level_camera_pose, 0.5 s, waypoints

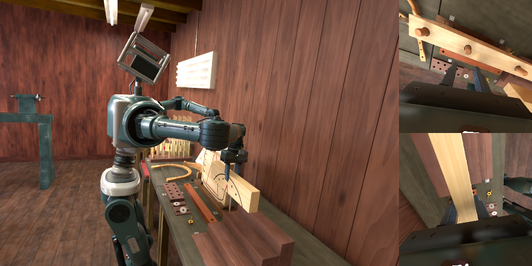R 173 360 897, 1 100 0, -93 1 -36, 38. L 91 338 1277, 0 100 0, 49 0 -87, 38. Base. Camera 653, 2 19 98, 100 -8 0
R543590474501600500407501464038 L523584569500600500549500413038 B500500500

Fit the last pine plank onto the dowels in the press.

R541584483501600500407501464000 L506606555500600499576500435045
